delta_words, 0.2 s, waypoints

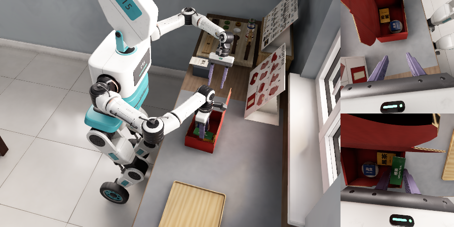R 182 1181 961, 5 100 -4, -41 -1 -91, 39. L 266 1138 1267, -14 91 -40, -94 0 33, 60. Base. Camera 1298, 1 74 68, 100 -2 0

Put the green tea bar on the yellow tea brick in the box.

R right 20 down 26 away 36 ccw 4 close 8 L right 0 tipaway 0 B500500500
